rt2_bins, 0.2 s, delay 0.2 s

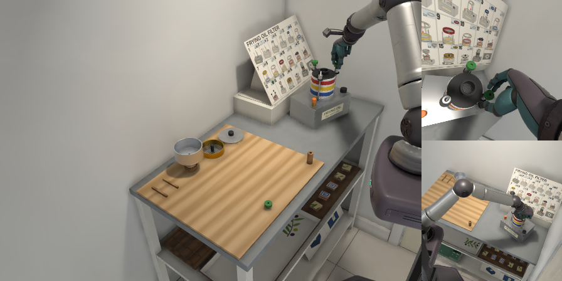R 354 -614 1111, 0 0 -100, 43 -90 0, 31, tips 15 24 124, 24 70 125, 7 70 125, -10 40 66, -21 39 60. Base. Camera 198 854 1769, 39 -71 -59, -90 -42 -8

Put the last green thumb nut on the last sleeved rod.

0 128 128 139 128 128 128 159 128 126 128 128 131 128 128 131 128 128 128 128 128 128 128 128 128 128
